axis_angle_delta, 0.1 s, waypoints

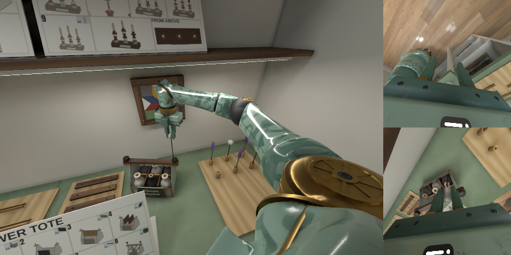R 529 -348 1081, -1 0 -100, -89 -45 0, 19. L 343 557 1014, 0 1 -100, 100 6 0, 48. Base. Head -45 34. Camera 106 -63 1464, 59 -59 -56, -71 -71 0

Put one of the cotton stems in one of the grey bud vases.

right position: 7.4 9.1 1.6; rotation: -0.47 -0.77 -0.44 1.1; gripper: 1.7
left position: 0.0 0.0 0.0; rotation: 0.39 0.44 -0.81 0.2
base: 0.0 0.0 0.0
head: 0.8 0.0
